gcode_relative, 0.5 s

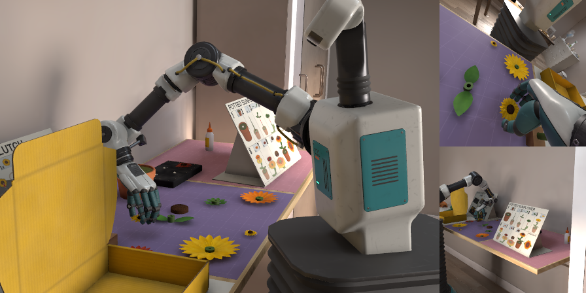R 447 -339 52, 3 0 -100, -68 73 -2, 50, tips 15 14 125, 21 79 125, 4 79 125, -12 74 122, -28 90 109. Base. Camera 544 1040 573, -20 -95 -24, -98 21 2

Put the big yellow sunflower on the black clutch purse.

G91 G1 X15.4 Y-58.4 Z27.9 A-2.2 B-9.2 C17.0 S34.7
